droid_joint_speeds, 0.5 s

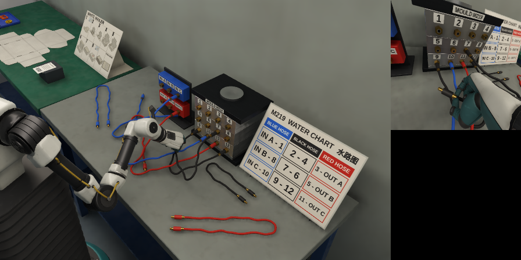R joints 10 30 109 6 -82 71, 500 -411 925, 31 20 -93, 54 -84 -1, 0, tips 18 37 105, 18 57 108, 6 45 62, -11 43 56, -22 42 51. Torso joints 363. Base. Camera -530 -1052 2010, 68 36 -64, 47 -88 1

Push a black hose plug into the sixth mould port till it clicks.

[0.26, -0.23, -0.28, -0.50, -0.16, 0.43, 1.00, 0.001, 0.002, -0.002, 0.001, -0.003, -0.002, 0.000, 0.000, 0.000, 0.000, 0.000, 0.000, 0.000, 0.000, 0.000, 0.000, 0.000, 0.000, 0.000]
